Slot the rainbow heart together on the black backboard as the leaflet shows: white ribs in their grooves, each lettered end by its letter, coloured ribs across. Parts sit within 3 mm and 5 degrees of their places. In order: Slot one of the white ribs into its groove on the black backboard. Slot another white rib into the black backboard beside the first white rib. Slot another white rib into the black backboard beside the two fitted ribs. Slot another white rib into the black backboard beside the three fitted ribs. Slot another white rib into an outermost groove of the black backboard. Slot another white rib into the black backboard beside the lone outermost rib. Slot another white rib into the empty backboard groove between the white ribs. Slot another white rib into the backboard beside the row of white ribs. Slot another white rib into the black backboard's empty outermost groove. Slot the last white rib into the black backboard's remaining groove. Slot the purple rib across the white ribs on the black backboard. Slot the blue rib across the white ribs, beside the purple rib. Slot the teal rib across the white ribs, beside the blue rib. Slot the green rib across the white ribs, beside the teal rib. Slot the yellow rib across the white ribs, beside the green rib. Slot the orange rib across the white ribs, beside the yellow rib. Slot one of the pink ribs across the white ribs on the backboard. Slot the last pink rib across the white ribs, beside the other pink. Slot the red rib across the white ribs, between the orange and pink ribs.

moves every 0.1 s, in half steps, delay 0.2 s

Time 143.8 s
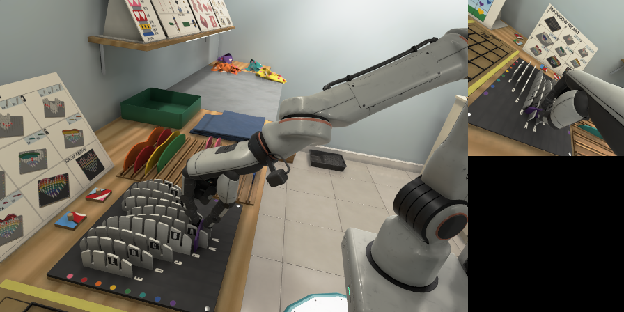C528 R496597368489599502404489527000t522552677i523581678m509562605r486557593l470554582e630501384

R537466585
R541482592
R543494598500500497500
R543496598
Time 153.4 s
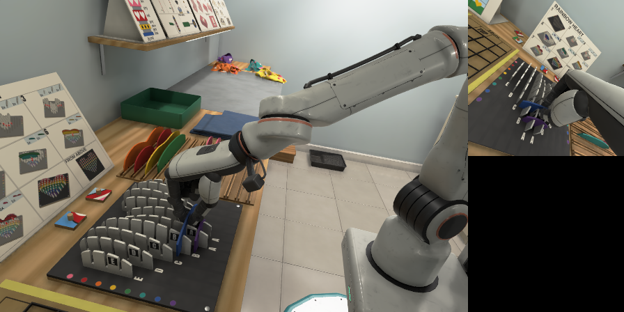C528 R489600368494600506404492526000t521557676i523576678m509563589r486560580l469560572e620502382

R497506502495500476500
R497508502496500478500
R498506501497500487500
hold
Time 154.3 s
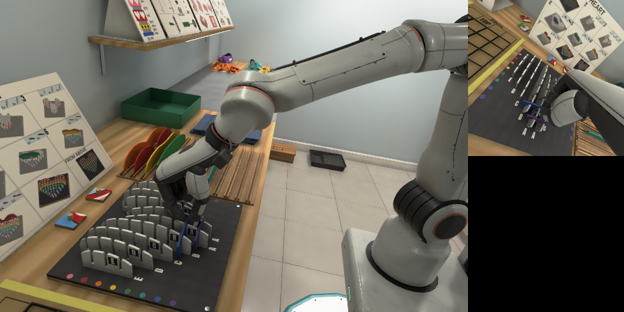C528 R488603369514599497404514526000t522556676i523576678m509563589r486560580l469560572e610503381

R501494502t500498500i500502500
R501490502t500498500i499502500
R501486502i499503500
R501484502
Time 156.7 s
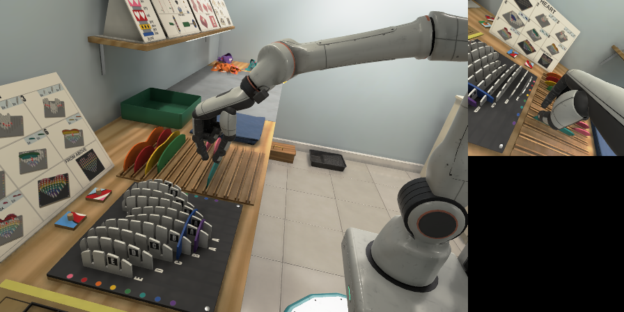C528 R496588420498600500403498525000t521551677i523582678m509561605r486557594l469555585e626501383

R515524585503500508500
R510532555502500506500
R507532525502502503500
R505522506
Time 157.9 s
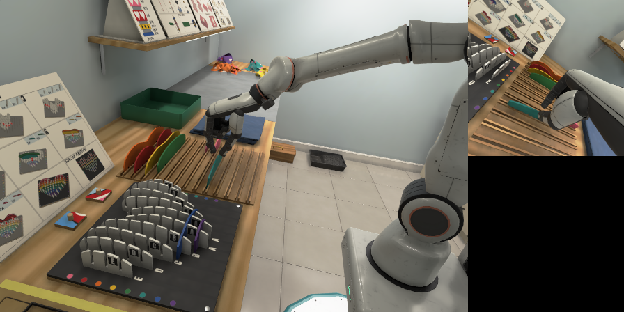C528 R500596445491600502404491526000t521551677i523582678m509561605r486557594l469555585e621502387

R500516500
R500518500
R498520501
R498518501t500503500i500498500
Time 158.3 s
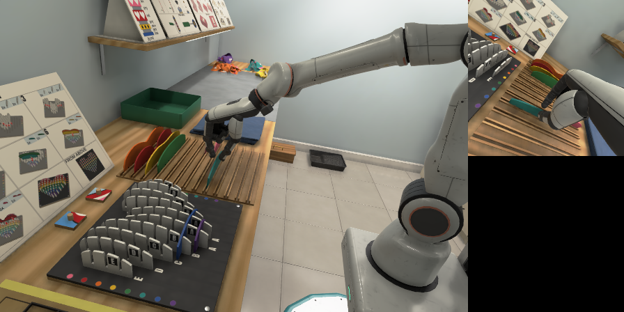C528 R500600444491600502404491526000t521551677i523582678m509561605r486557594l469555585e620502387

R500512500t500505500i500495500
R502504499t500505500
Rt500505500i501495500
Rt500502499i500497499
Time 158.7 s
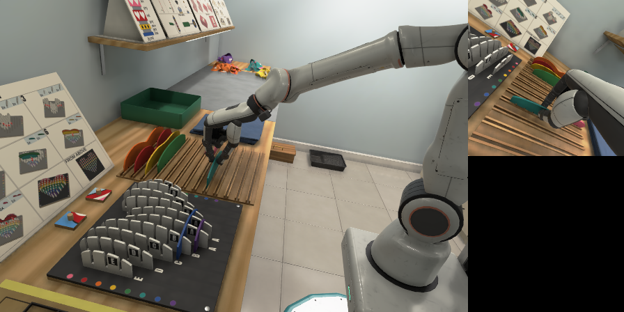C528 R499604444491600502404491526000t521554677i523580678m509561605r486557594l469555585e618502388

Rt501507497i501492497m500500497r499500497l501501498
Rt501512495i502487495m500499495r500500496l501501496
Rt502515495i503486495r500500496
Rm500500495r500500496l501501496
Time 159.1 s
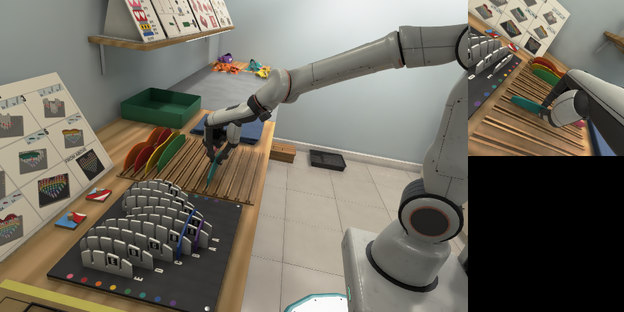C528 R499604444491600502404491526000t521556676i523577678m509561605r486557593l470556584e618502388

Rm500500495r500500496l501501497
Rr500500496l501501497
R500494500m500500496r500501496l500501497
R500472500m500500496r500501496l500500497
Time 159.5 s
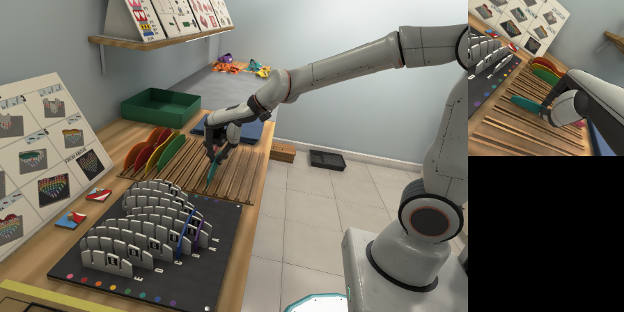C528 R499604444491600502404491526000t522557676i524577678m509561597r486557587l470557579e618502388

R503446500m500500496r499501496l500501497
R503422500m500501496r499501497l500501497
R499408496
R492412470m500502498r500502498l500501498
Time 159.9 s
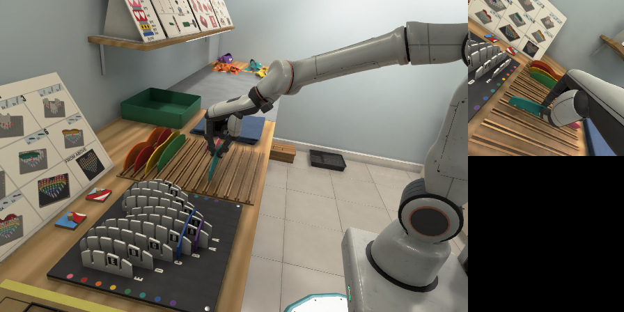C528 R499596444491600502404490526000t522557676i524577678m509561592r486558582l470558575e620502387

R486430443
R482458421
R479476407t501513496m500501499r499502499
R479490400
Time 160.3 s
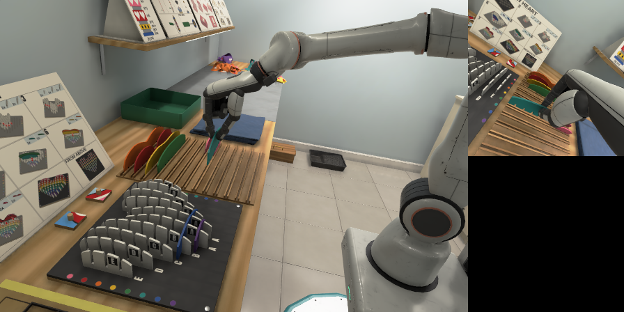C528 R497579436491600503404490526000t522557676i524577678m509563590r486560580l469560572e625501383

R478492399
R479496400
R477498401
R478500403
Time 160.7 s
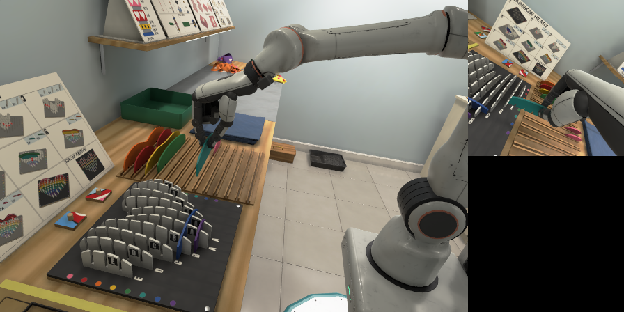C528 R492577414491600503404491526000t522557676i524577678m509564589r485561579l469560572e630501382

R478500403
R478500403
R478504403
R480512405
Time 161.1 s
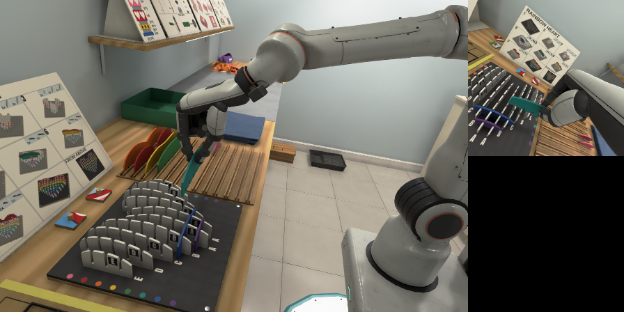C528 R487577392491600503404491526000t522557676i524577678m509564589r485561579l469560572e629501383

R481518413
R488524441
R493526468
R499516488
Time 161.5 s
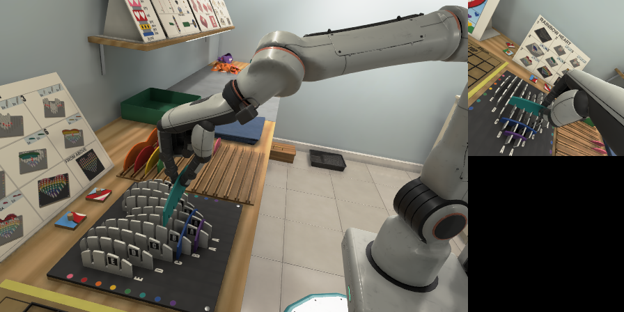C528 R483580373491600502404491526000t522557676i524577678m509564589r485561579l469560572e623501383

R502504499498500501500t502513496i501486495
hold
hold
R503504500500502500500
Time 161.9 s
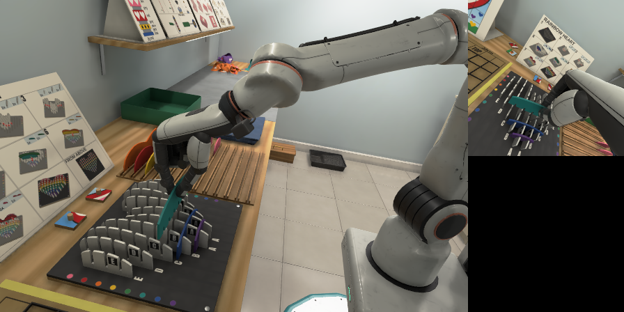C528 R482583370491600502404491526000t522557676i523577678m509564589r485561579l469560572e621502382

R503510500501504502500
R501512502501506502500
R502512503501506502500
R503516500
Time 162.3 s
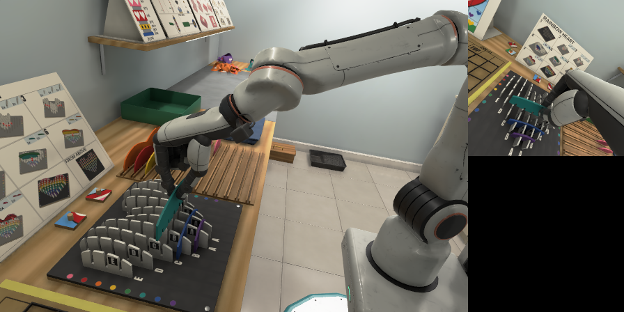C528 R482585370490600502404490528000t522557676i523577678m509564589r485561579l469560572e621502382

R503522500
R501530502
R501536502
R501540502
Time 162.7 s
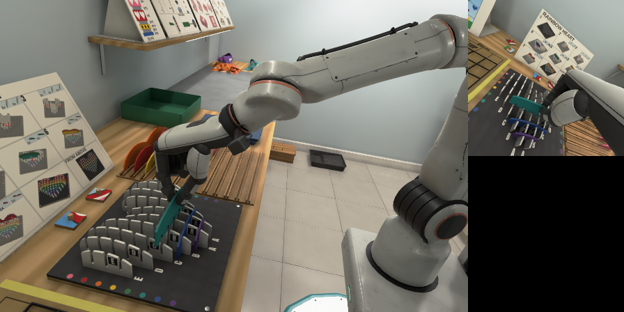C528 R482589370490599503405490530000t522557676i523577678m509564589r485561579l469560572e620502382

R501538502499500498500
R500528503499500488500
R495516504496500478500
R494510502495500474500
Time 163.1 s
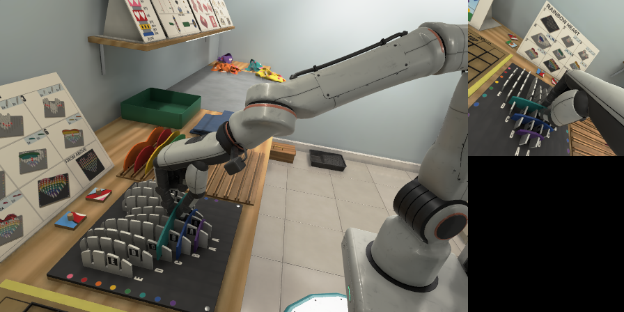C528 R482598370492600503405492530000t521557676i523577678m509564589r485561579l469560572e617502381

R494510502495500474500
R495510504495500474500
R495510504495500474500
R498506501497500482500
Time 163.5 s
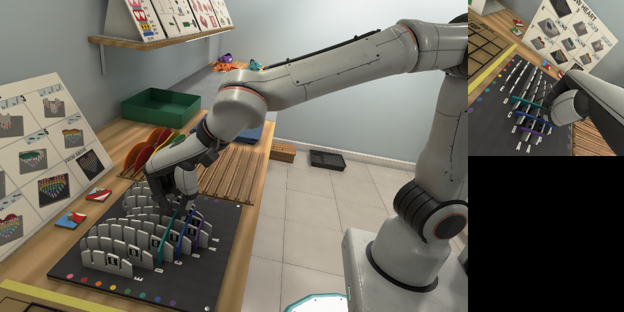C528 R482601370511599499405511530000t521556677i523576678m509564589r485561579l469560572e607504380

hold
R504500502t503515494i502488495
hold
Rt502511496i501491496
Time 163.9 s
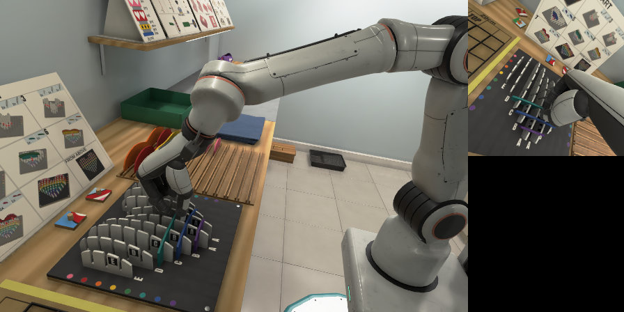C528 R481602370522598498407521529000t521556677i523576678m509564589r485561579l469560572e599506380

R503498500t501504499i501497499
R503496500t500499501i500500501
Rt500499500i500501500
R501496502t500498500i499501500
R501494502t500498500i499502500
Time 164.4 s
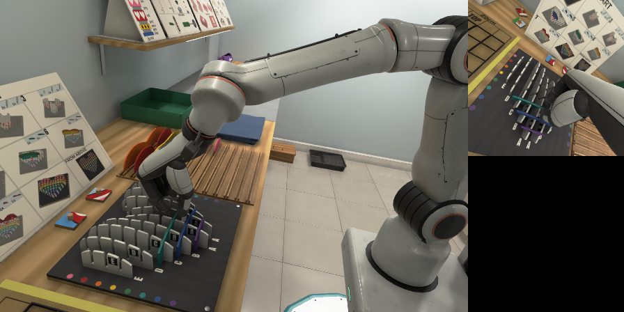C528 R482602370521598498407521529000t521554677i523578679m509564589r485561579l469560572e599506380

R501490502t500497500i499503500
R503486500i500503500
R503484500t500499500i500502500m500498504r500498503l501498503
Rm500497505r501498506l500497504
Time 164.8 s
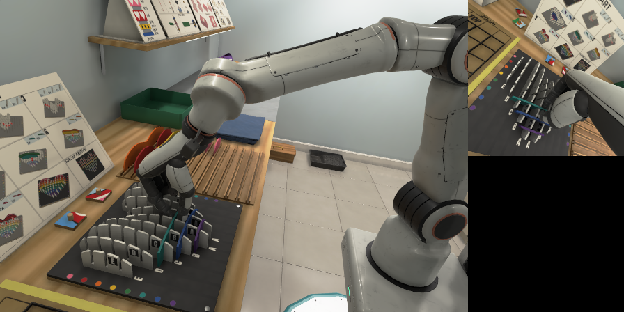C528 R481601370522598498407521529000t521552677i523580678m509564589r485561579l469560572e599506380

R501494502m500497505r501498506
Rm500497505r501499506l501497504
Rm499501508r500499507l502498504
R501494502m499501507r499499506l502498504
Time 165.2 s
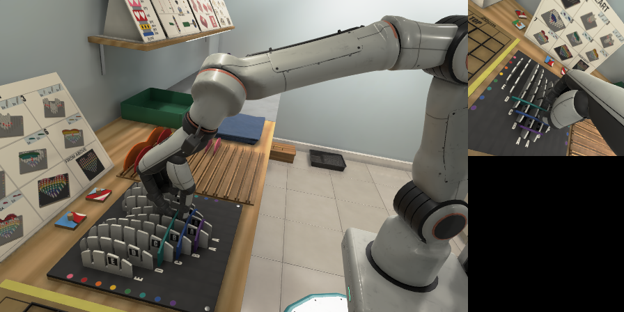C528 R482599370521598498407521529000t521551677i523581678m509561594r486559586l469557576e600505380

R501472504m500502505r499500503l501500502
R500450513500500503500m500500503r500500502l500500502
R495446546500498507500m500500503r500500502l500500502
R489460581502498509500m500501503l500500502
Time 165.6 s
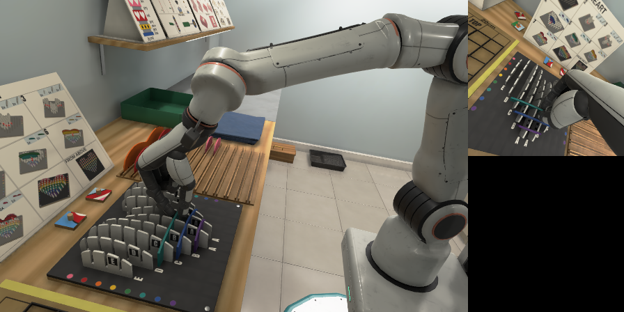C528 R481597370522598498407521529000t521551677i523581678m509561602r486557592l470554581e600505380

R484476601502500509500m500501502l500501502
R482488605500500510500
R483496606500498510500l500501502
R484498603502498509500
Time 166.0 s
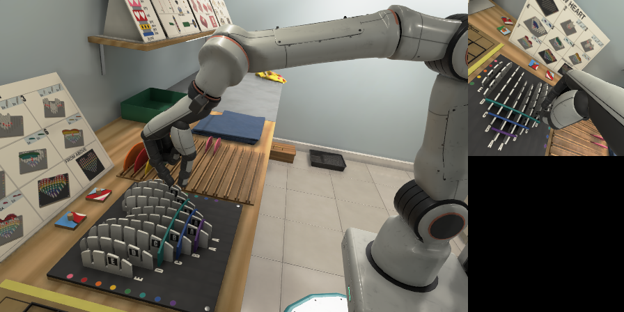C528 R478588388515599499405515529000t521551677i523581678m509562605r486557594l470555583e603504383

R482498605503500510500
R482498605501500512500
R484500603501500512500
R484500603503500510500
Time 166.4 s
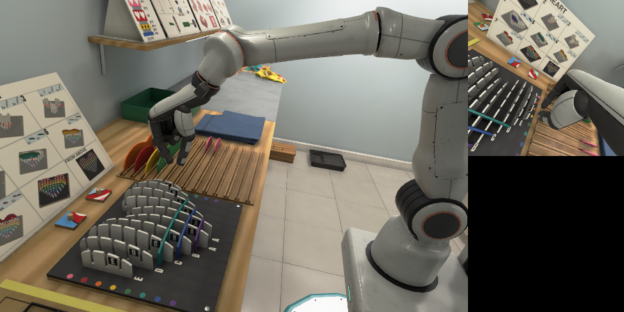C528 R474588408509600499404509527000t521551677i523581678m509562606r486557594l469556585e601505388

R482498605504500512500
R482500605504500512500
R484502603501500512500
R485506602501500512500
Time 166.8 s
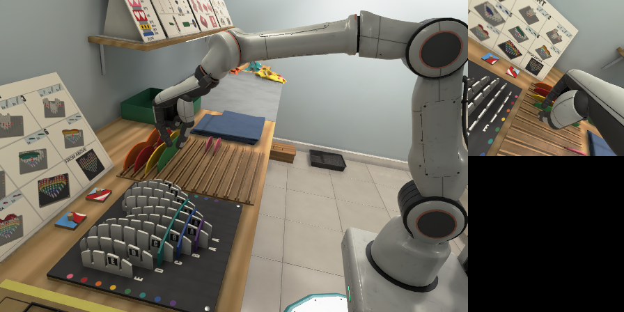C528 R468588434501600500404501527000t521551677i523581678m509562606r486557594l469556585e597507394

R484514598501500512500
R485522589503498510500
R491530560503500508500
R496532528502500506500
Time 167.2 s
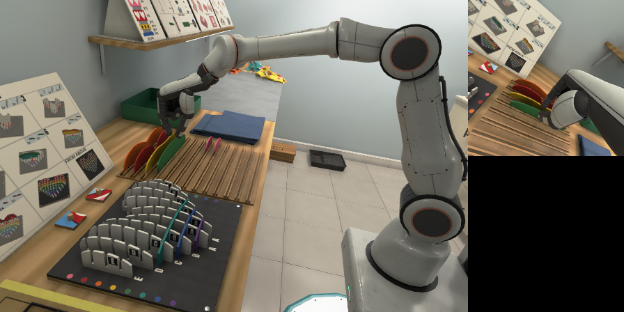C528 R464590456494600501404494526000t521551677i523581678m509562606r486557594l469556585e591511402

R499522506
hold
hold
hold
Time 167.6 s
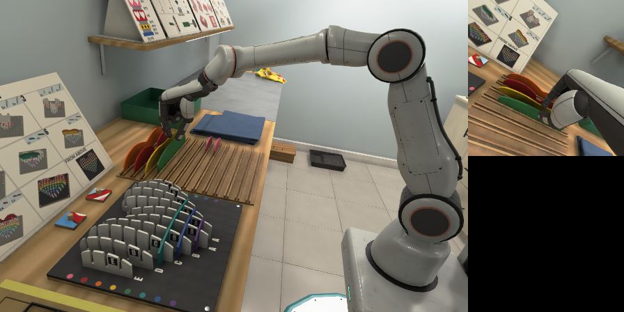C528 R463596463491600502404491525000t521551677i523581678m509562606r486557594l469556585e588513406

hold
hold
R502498496
hold
hold
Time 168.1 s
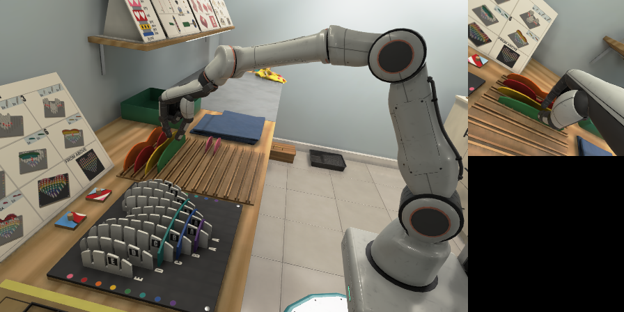C528 R463596463491600502404491526000t521551677i523581678m509562606r486557594l469556585e588513406

hold
R502502499
R502508499
R504518499
R504524499
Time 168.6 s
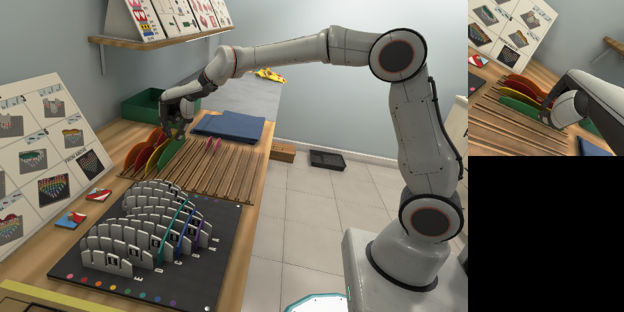C528 R463596462491600502404491526000t521551677i523581678m509562606r486557594l469556585e588513406

R503526500
R502526499t500504500i500497500
R503518498t500506500i500495500
Rt500506500
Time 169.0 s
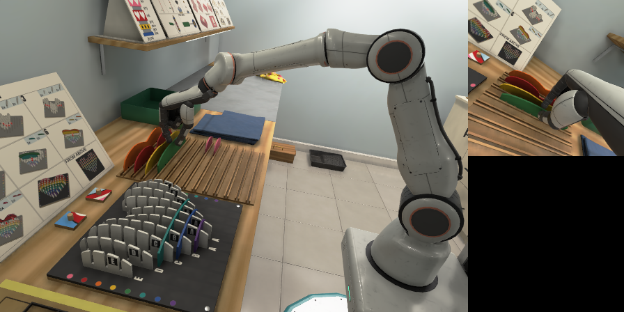C528 R463601462491600502404491525000t521551677i523581678m509562606r486557594l469556585e588513406

R503498500t500506500i501495500
Rt501505498i501495498m500500499r500500499l501500499
Rt501510496i502489496m500500495r500500496l501500496
Rt501515494i502485494
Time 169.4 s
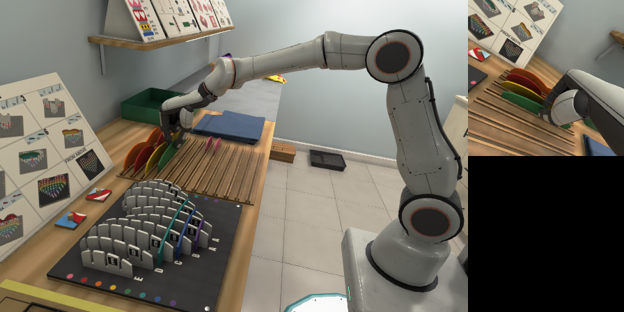C528 R463603462491600502404490525000t521556678i523578679m509562606r486557594l469556585e587514407

R502498499m500500495r500500496l501501496
Ri503485494m500500496r500500496l501501496
Rm500500496r500500496
Rm500500496r500501496l500501497
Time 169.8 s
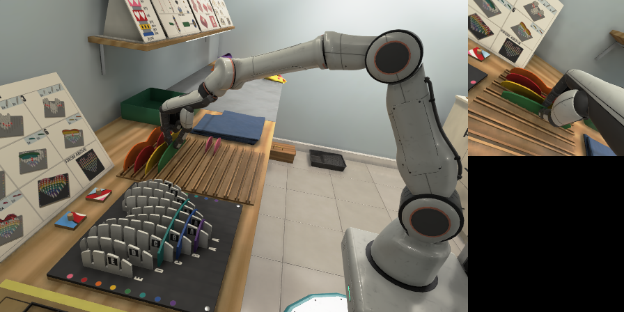C528 R463604462491600502404491526000t521557676i523577678m509562600r486557590l470556581e587514407

R502494499i502485495m500500496r500501496l500501497
R502470499m500500496r500501496l500501497
R500442500m500500496r499501496l500501497
R501414502t502515495m500501496l500501497
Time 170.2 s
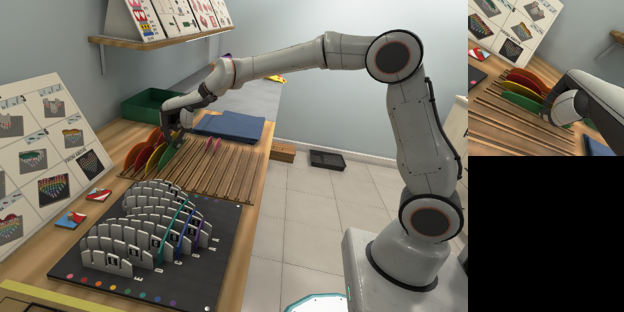C528 R463603462491600502404491526000t521557676i524577678m509562595r486558585l470557576e587514407

R502406493r499502498l500501498
R506414465
R510434431
R513458409m500501499r500502499
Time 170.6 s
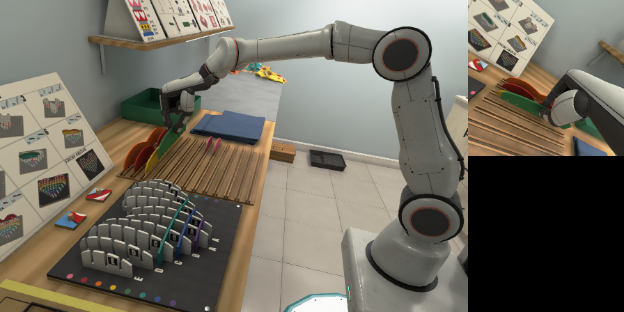C528 R463587462490600502404490526000t521557677i523576678m509563590r486559581l469559573e590512405

R516478399
R515490395
R515494395
R515498395
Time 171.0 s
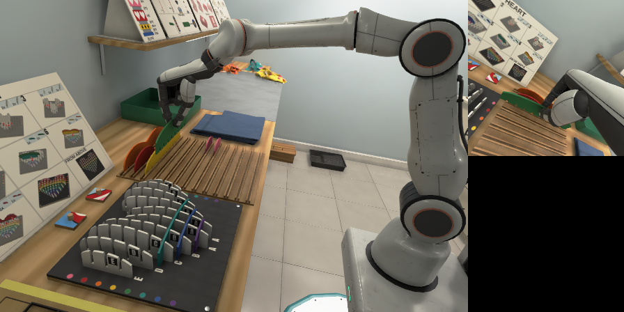C528 R466578444490599502404490526000t521557677i523576678m509564589r486561580l469559572e598507396

R515498395
R516498397
R516498397
R515498398
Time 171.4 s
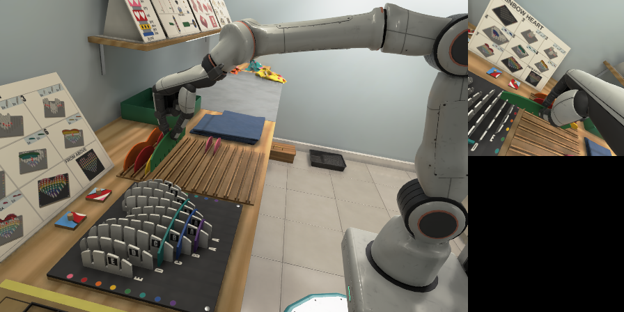C528 R468577421490599502404490526000t521557677i523576678m509564589r486561580l469559572e607504389

R514498396499500498500
R515500395
R516504397
R516510399
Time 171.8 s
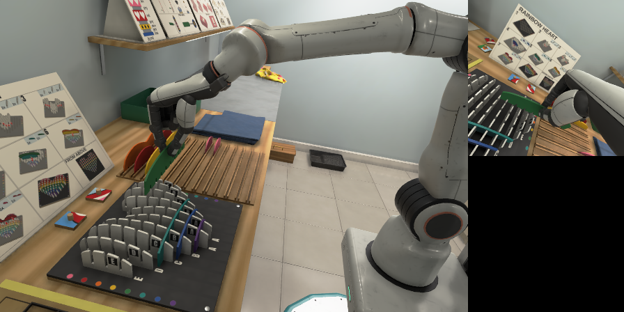C528 R471577401490599502404490526000t521557677i523576678m509564589r486561580l469559572e613502384

R515518411
R510524437
R506526465
R503516488
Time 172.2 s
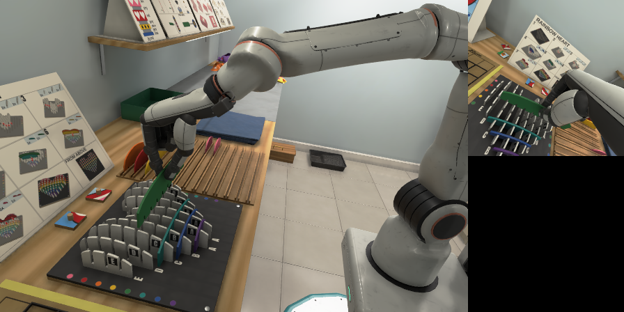C528 R475579376490600502404490526000t521557677i523576678m509564589r486561580l469559572e615502382

R503504498
hold
hold
hold
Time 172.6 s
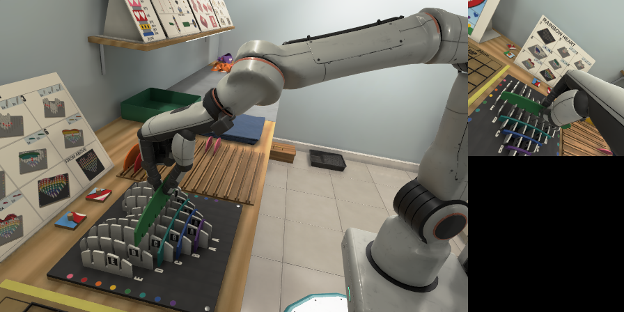C528 R475583371491600502404491526000t521557677i523576678m509564589r486561580l469559572e614502381

hold
R501498504
hold
R502498503
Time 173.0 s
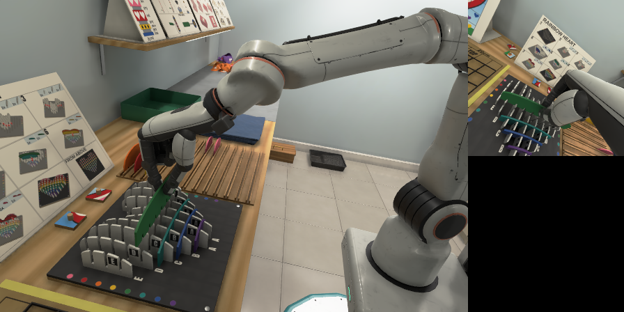C528 R475583371491600501404491526000t521557677i523576678m509564589r486561580l469559572e614502381

hold
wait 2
R501502502
R501508502
R501512502500502500500
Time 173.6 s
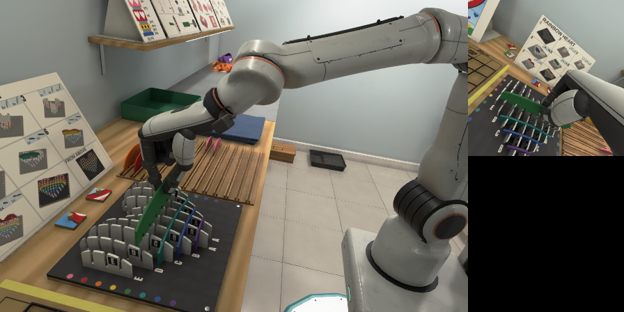C528 R475583371491600501404491526000t521557677i523576678m509564589r486561580l469559572e615502382

R503512500
R503514500
R503518500
R501522502
